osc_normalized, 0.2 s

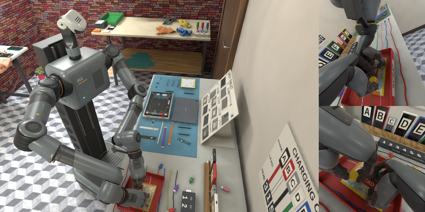R 610 -281 5, -29 25 -92, 90 41 -17, 11, tips 17 27 108, 26 65 108, 6 44 74, -13 40 66. L 582 -239 40, 1 -4 -100, -76 65 -3, 13, tips 17 -29 123, 25 -59 125, 6 -59 125, -14 -43 56. Base. Camera 949 -600 950, -41 64 -65, 85 53 -1

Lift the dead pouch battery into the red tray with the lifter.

[0.003, 0.000, -0.039, 0.000, 0.000, 0.000, 0.75, 0.000, 0.000, 0.000, 0.000, 0.000, 0.000, 0.000, 0.000, 0.000, 0.000, 0.000, 0.000, -0.003, -0.001, 0.010, 0.000, 0.000, 0.000, 1.00, 0.000, 0.000, 0.000, 0.000, 0.000, 0.000, 0.000, 0.000, 0.000, 0.000, 0.000, 0.000, 0.000, 0.000, 0.000]
